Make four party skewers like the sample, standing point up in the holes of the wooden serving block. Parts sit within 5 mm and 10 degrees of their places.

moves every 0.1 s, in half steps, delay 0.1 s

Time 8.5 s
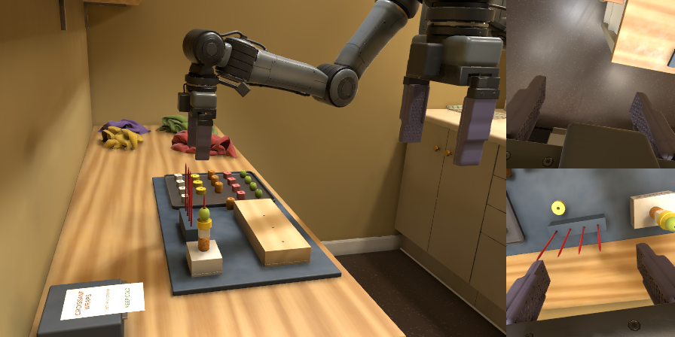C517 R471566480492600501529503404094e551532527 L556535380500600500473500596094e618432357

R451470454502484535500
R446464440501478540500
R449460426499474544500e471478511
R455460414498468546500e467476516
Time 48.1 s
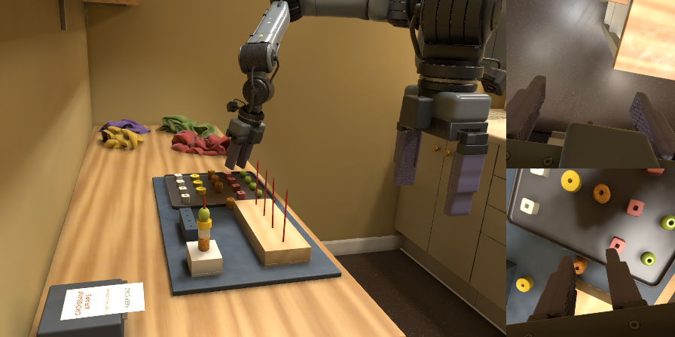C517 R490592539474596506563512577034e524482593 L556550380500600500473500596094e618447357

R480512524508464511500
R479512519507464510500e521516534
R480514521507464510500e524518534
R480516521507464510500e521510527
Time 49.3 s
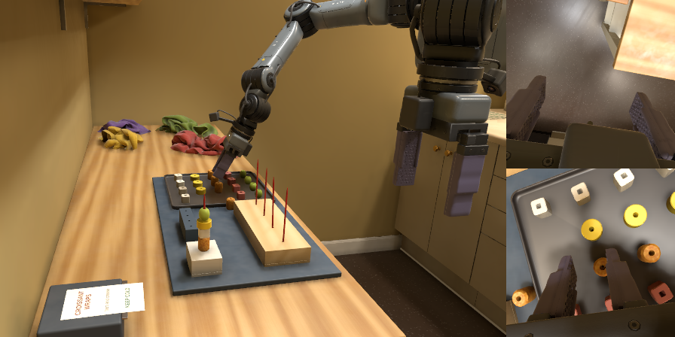C517 R477603552453588490483502598034e538492611 L556550380500600500473500596094e618447357

Re506506505
hold
hold
R504522499
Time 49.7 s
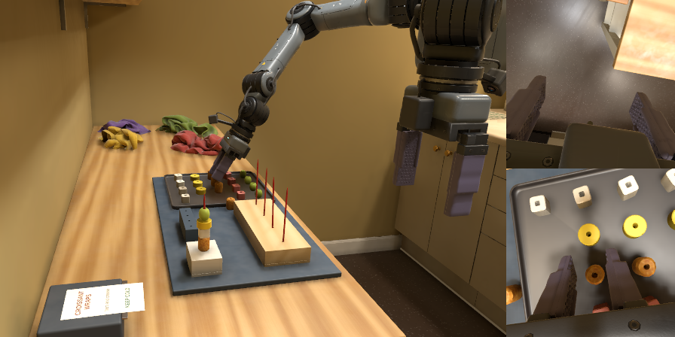C517 R476604553452587487474500597034e539493612 L556550380500600500473500596094e618447357

R508542501498498501497
R507542500
R501530502500500500500
R499516498500500500497
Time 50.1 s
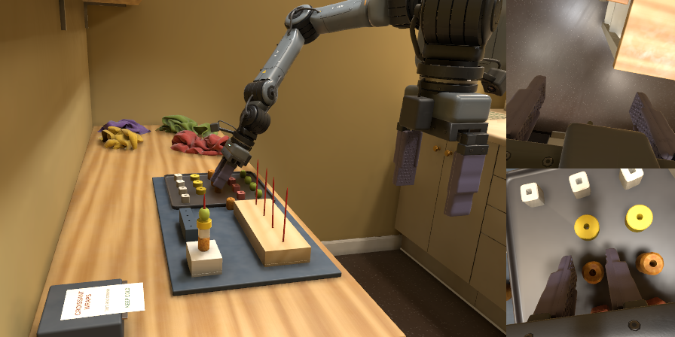C517 R477611554451586486473500596031e539497611 L556550380500600500473500596094e618447357

hold
R501500502500500500497
hold
R500500500500500500497
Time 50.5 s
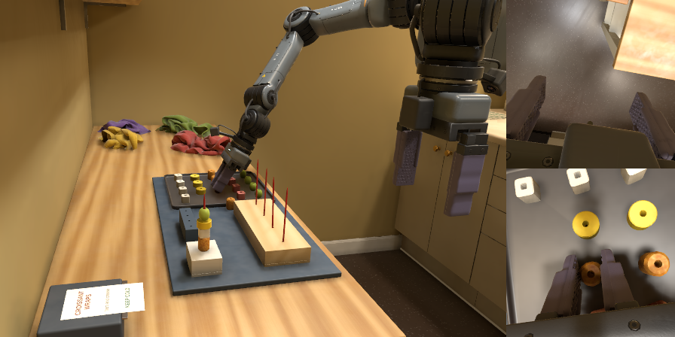C517 R477613553452586486473500596025e538498610 L556550380500600500473500596094e618447357

hold
hold
hold
R503472493500500500497
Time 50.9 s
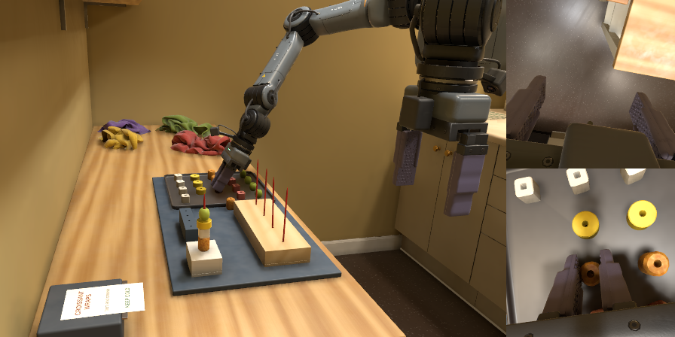C517 R477613554452586486473500596022e538498610 L556550380500600500473500596094e618447357

R507444485500500500496
R515428470500500500509e505468511
R525424448
R529422441
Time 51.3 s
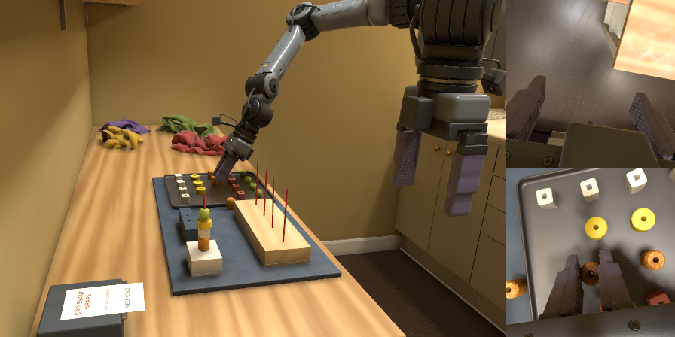C517 R479603550451586486473500596021e540493612 L556550380500600500473500596094e618447357

R533424438
R531426437
R532428434
R534434430e459470455
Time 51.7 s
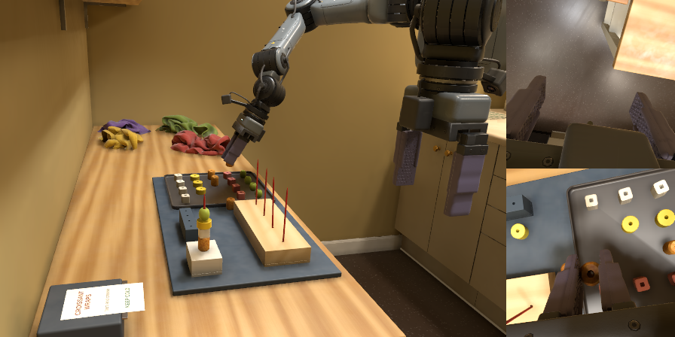C517 R486585536451586486473500596022e537488611 L556550380500600500473500596094e618447357

R536442426e450470439
R540456418502502499500e443480422 Le500500500
R545470415e443486404
R545484408
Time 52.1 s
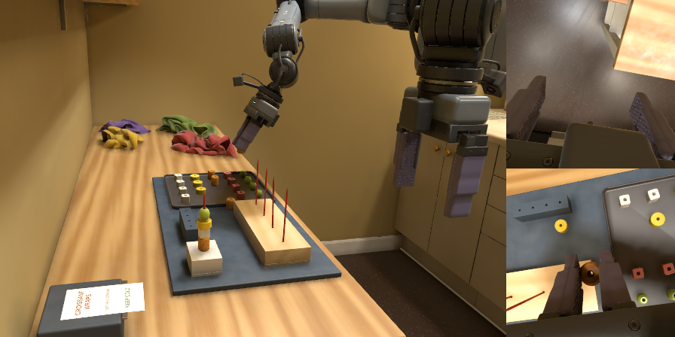C517 R495573520451586487474500596022e527483599 L556550380501600500473500596094e619448357

R546498409
R548500408e456486370
R547500406e467460355
R545502410e484452358
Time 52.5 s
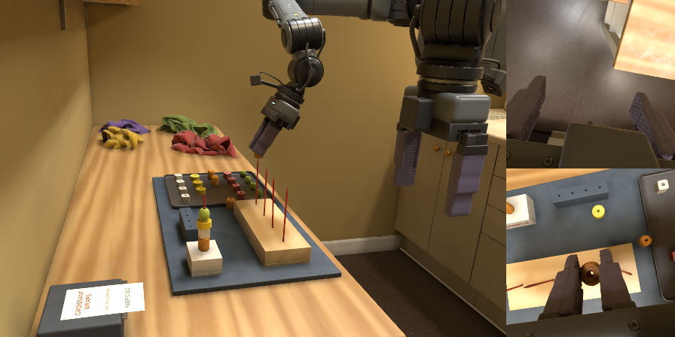C517 R505570500451586487474500596022e516481573 L556550380500600500473500596094e618447357

R544504416e498456367
R538502435e506470393
R525498451e509480428
R512500475e506488464
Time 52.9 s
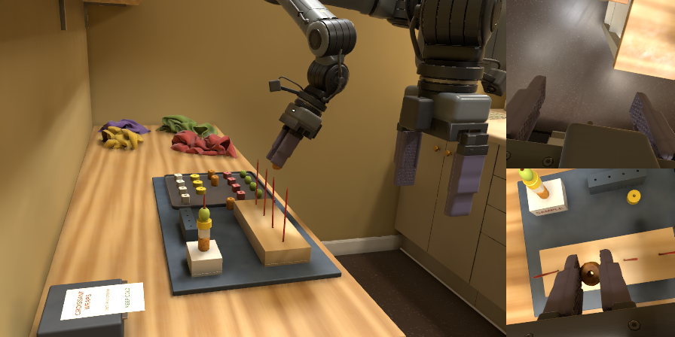C517 R514571482451586487474500597022e515472544 L556550380500600500473500596094e618447357

R504502492
hold
hold
hold
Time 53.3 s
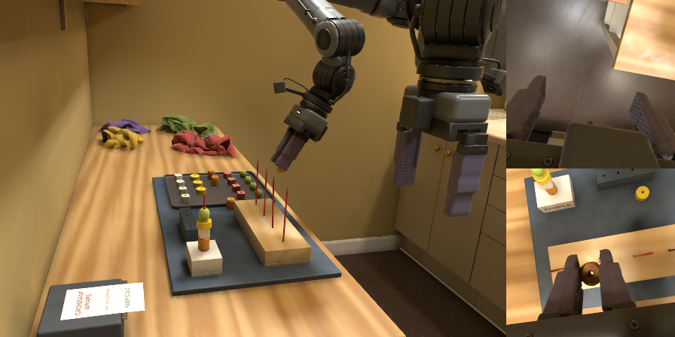C517 R516571479452587487474500597022e516470539 L556550380500600500473500596094e618447357

hold
hold
R498500501
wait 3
R503500476
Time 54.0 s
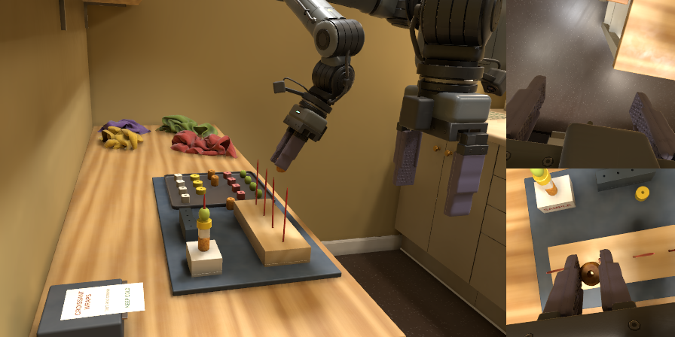C517 R516571479452587487474500597022e516470539 L556550380500600500473500596094e618447357

R507502451502498499500
R511504439
R510506442
R506508457
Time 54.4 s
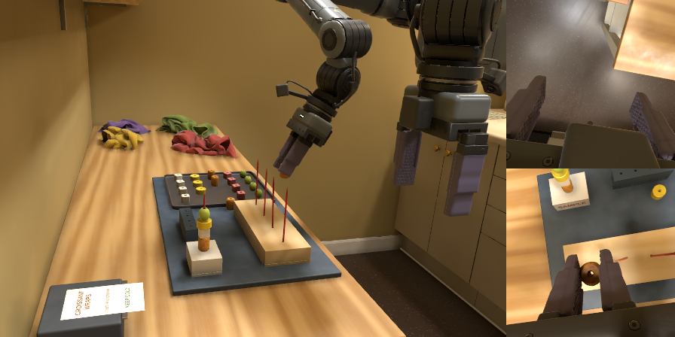C517 R517572468452587487473499596022e517472531 L556550380500600500473500596094e618447357

R503512476
R501518492
R502526499
R499540498
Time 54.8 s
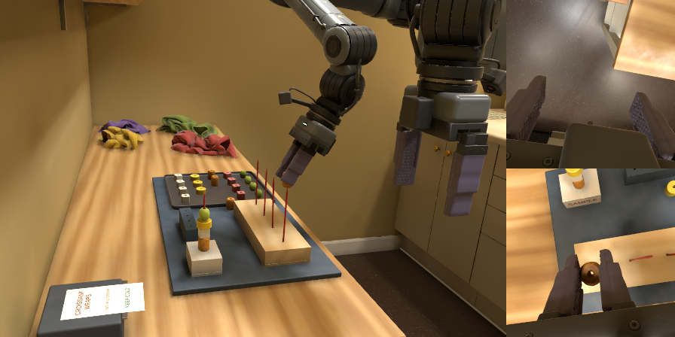C517 R518575464452587487473499596022e519475525 L556550380500600500473500596094e618447357

R499556498e502534489
R500572497e504544485
R498584497e505554487
R498584497e506554488
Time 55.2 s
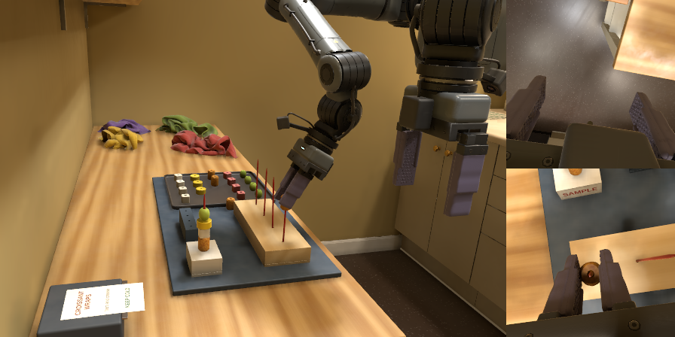C517 R518589463452587487473499596022e519483522 L556550380500600500473500596094e618448357

R499574498
R500554497
R499534498
R498514501
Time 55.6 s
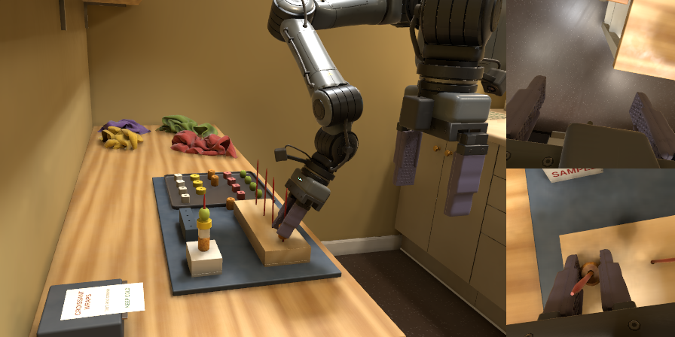C517 R518603462452587487473499596022e521493520 L556550380500600500473500596094e618447357

R501504502500500500512
hold
hold
hold
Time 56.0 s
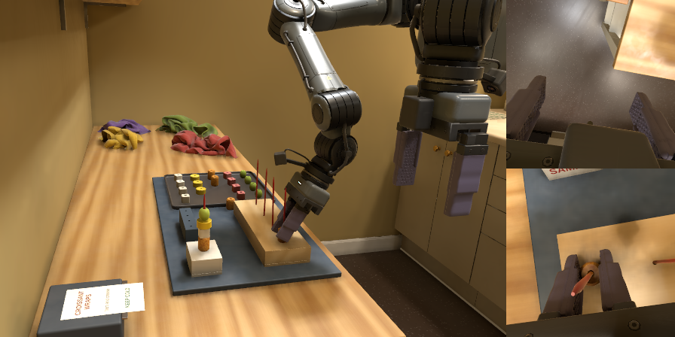C517 R518605463452587487473499596023e521495520 L556550380500600500473500596094e618447357

hold
hold
hold
hold
R529500507
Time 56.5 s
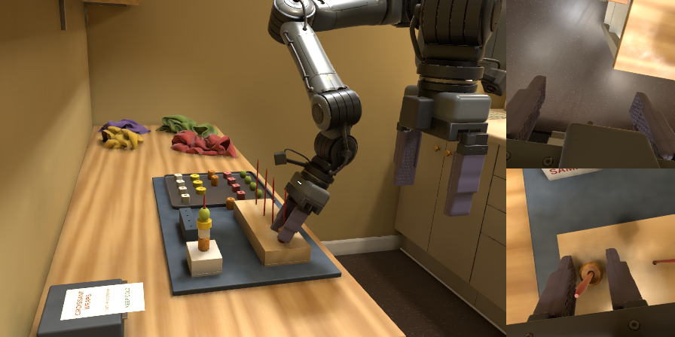C517 R518605463452587487473499596034e521495520 L556550380500600500473500596094e618447357

R557500519
R556500534
R530498550500500500497
R501496575
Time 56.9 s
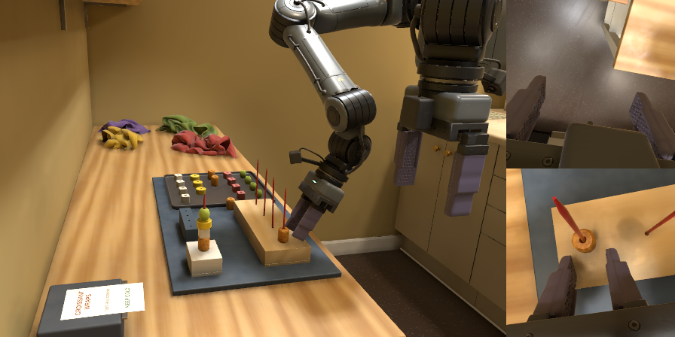C517 R527604467452587487473499596034e522497520 L556550380500600500473500596094e618447357

R483496595e469496595
R473496604e469510634
R471494605e481514652
R471494605e494508663
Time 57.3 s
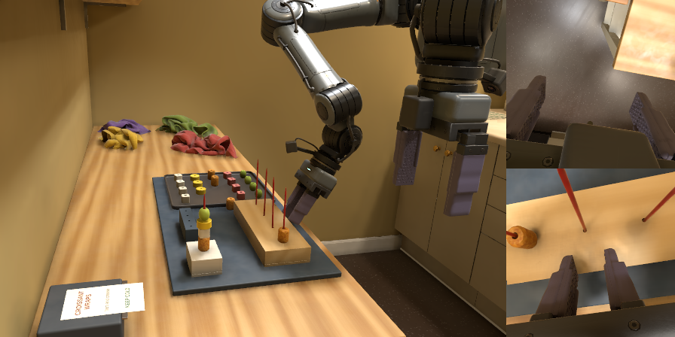C517 R524603486452587487473499596031e516497540 L556550380500600500473500596094e618447357

R471496605e514506671
R471496608498502501500e533500677
R471496608e552494673
R460496603e569492659
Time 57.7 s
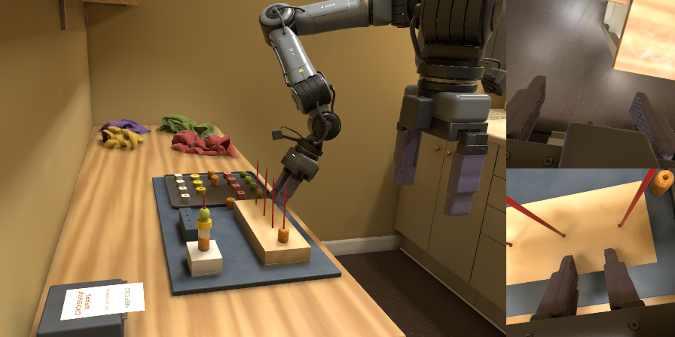C517 R518602510452587487474500597031e519498576 L556550380500600500473500596094e618447357

R446496594e580496637
R425498574e564496592
R407500552
R392502524
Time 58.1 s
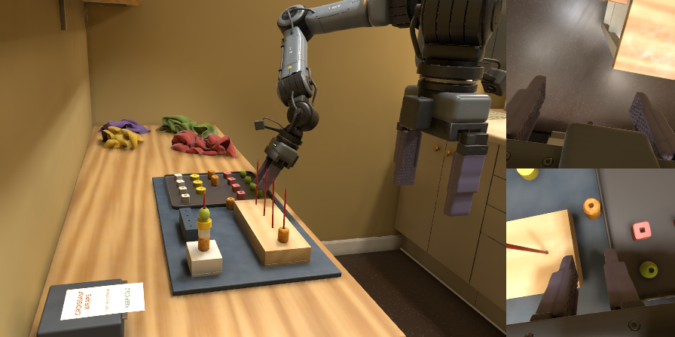C517 R503602531452587487474500597031e535496606 L556550380500600500473500596094e618447357

R390504506
R390506496
R390506496e469498458
R392506495e467498452
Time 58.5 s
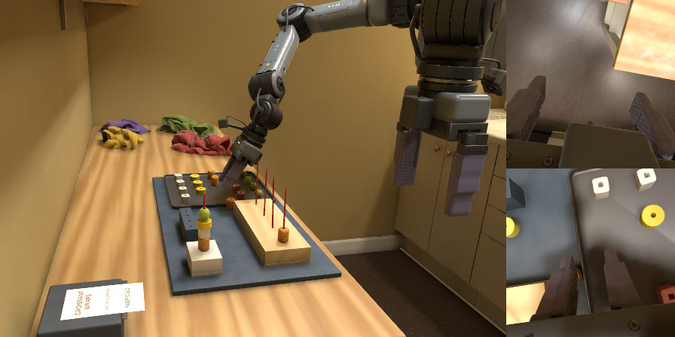C517 R481603533452587487474500597031e531496602 L556550380500600500473500596094e618447357

R396504494
R419504496
R443502498
R470502499
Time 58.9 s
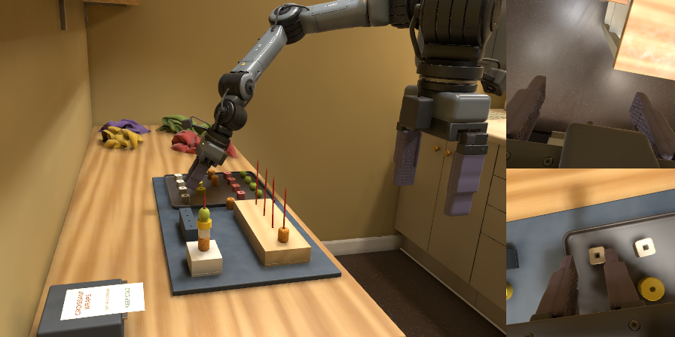C517 R459604532452587487474500597031e525497592 L556550380500600500473500596094e618447357

hold
R501500502
hold
hold
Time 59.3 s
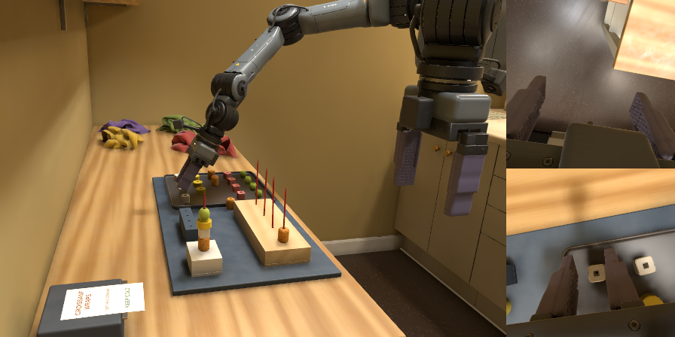C517 R455604532452587487474500597031e524497590 L556550380500600500473500596094e618447357

hold
R504524502500498500500
R505546504500498500497
R506548501
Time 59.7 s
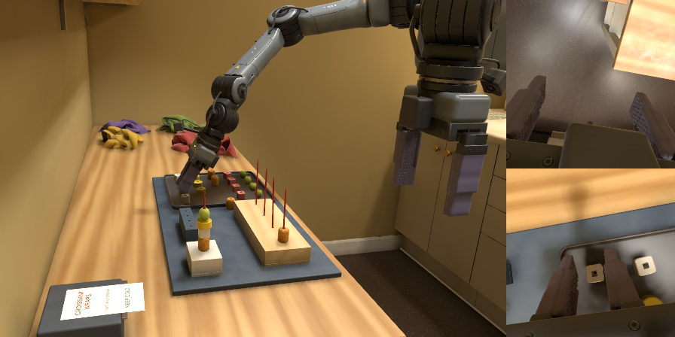C517 R456608532452587487473500596031e524498589 L556550380500600500473500596094e618447357

R500534500500500500496
R500518500
R500504500500500500497
hold
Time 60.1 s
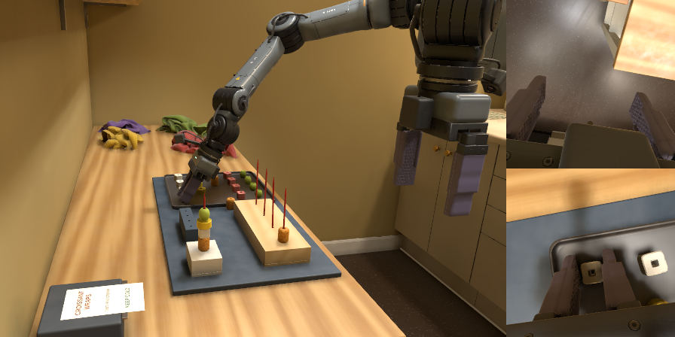C517 R456614532452587487473500596024e524503587 L556550380500600500473500596094e618447357

R500498500500500500497
R500500500
R500500500500500500497
hold
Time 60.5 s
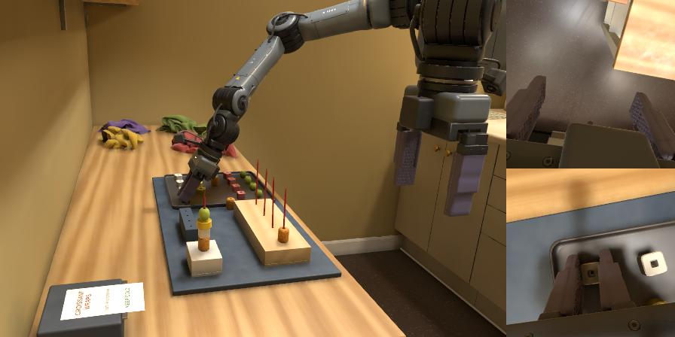C517 R456614532452587487473500596020e524503587 L556550380500600500473500596094e618447357

hold
hold
R505474494
R516448484
R534442469e500462517
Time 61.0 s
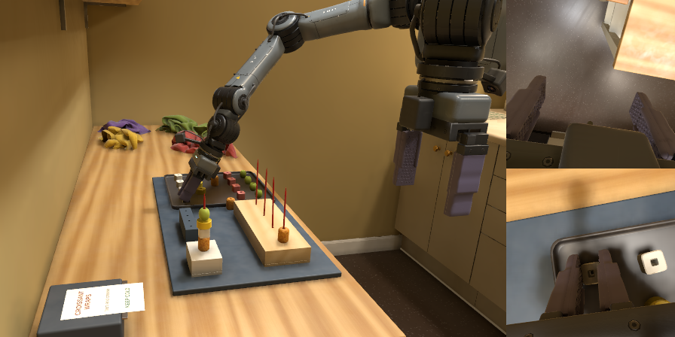C517 R457612532452587486473500596020e524502588 L556550380500600500473500596094e618447357

R555448452
R565450443500500500500
R567450439
R569450438
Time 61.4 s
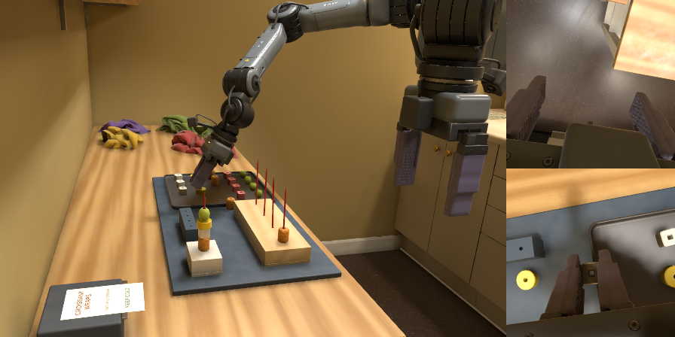C517 R468599522452587486473500596020e524495590 L556550380500600500473500596094e618447357

R569452438
R567452436
R569452435e478486452
R569450438e476478441
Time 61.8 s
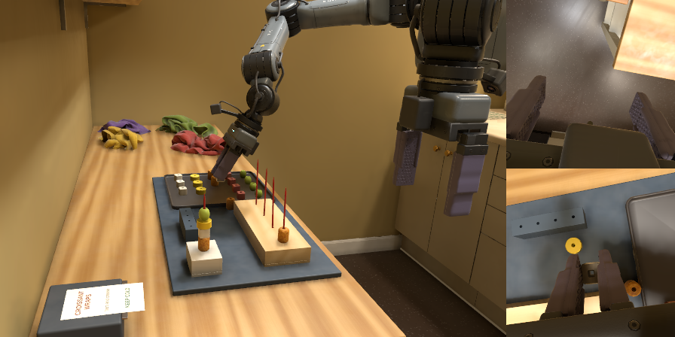C517 R483588508452586486473500596020e521493586 L556550380500600500473500596094e618447357

R569450438
R570454436
R571456434e475468405
R571466434e482444383
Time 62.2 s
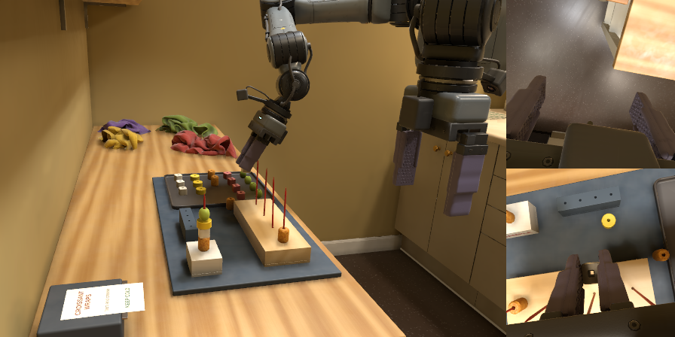C517 R499577495452586486473500596020e516489571 L556550380500600500473500596094e618447357

R569478438e490434373
R557490448e501446390
R541498464e507464422
R522502482e505484455
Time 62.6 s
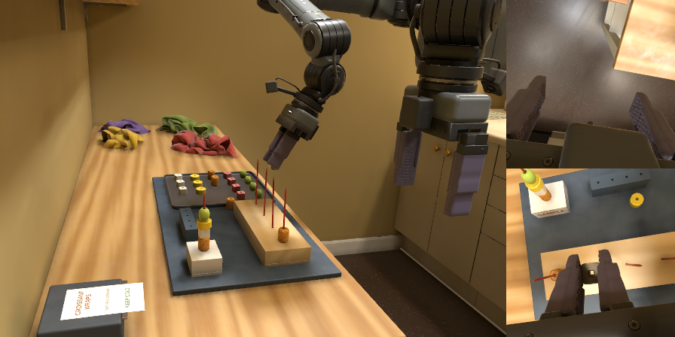C517 R513571481452586486473500596020e514476546 L556550380500600500473500596094e618447357

Re502492486
R500500500
R500500500500500500500
hold
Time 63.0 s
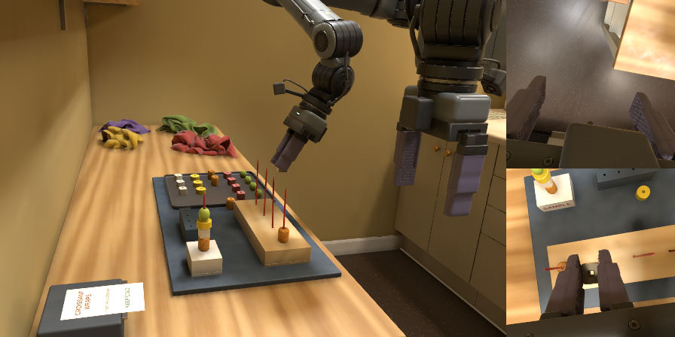C517 R516572479452587486473500596020e515474541 L556550380500600500473500596094e618448357

R501500494
R502500474e507482468
R505502451500498500500e513476445
R505504438500494500500
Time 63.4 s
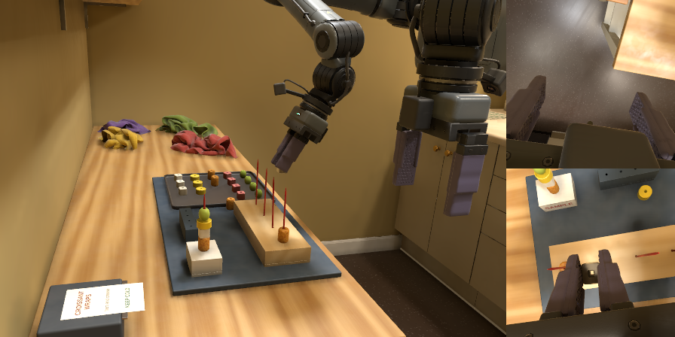C517 R516572477452587486473500596020e516472538 L556550380500600500473500596094e618448357

R505506438500494500500
R505510455
R504514475500498500500
R500518490
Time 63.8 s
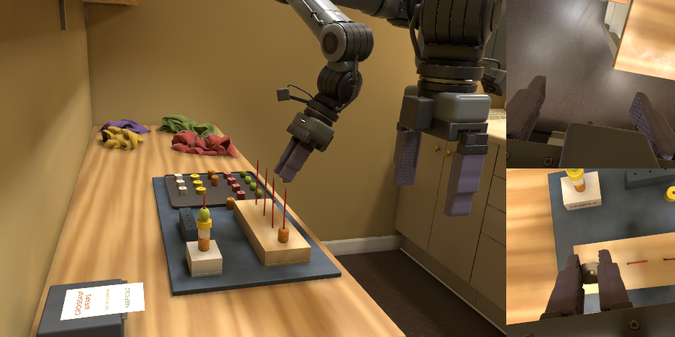C517 R518574463452587485470500595020e518474526 L556550380500600500473500596094e618447357

R500526497
R500544500
R500562497e498554497
R500576497e504564495
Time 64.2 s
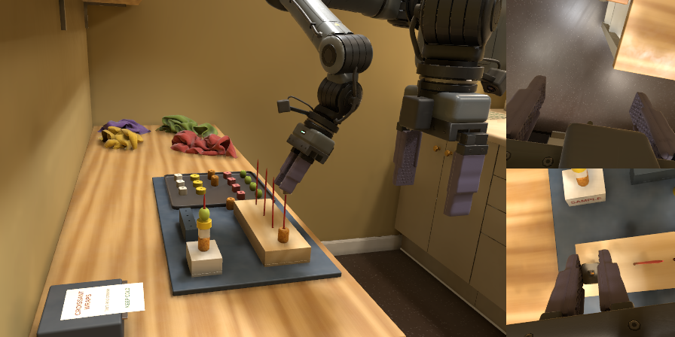C517 R517580463452587485469500595020e518478525 L556550380500600500473500596094e618447357

R502580499e508558490
R502562499
R502538499
R500518500
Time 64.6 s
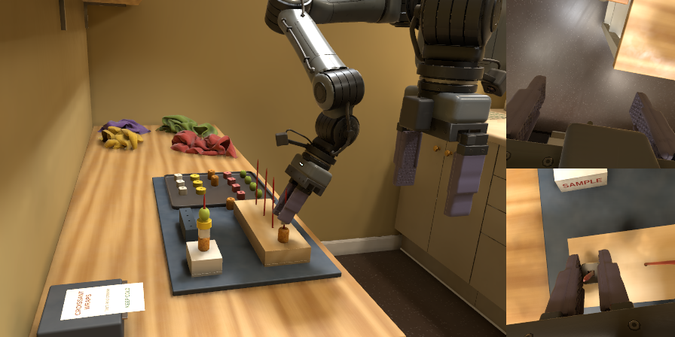C517 R518596462452587485469500595020e519490523 L556550380500600500473500596094e618447357

R500504500500500500512
hold
hold
R500500500
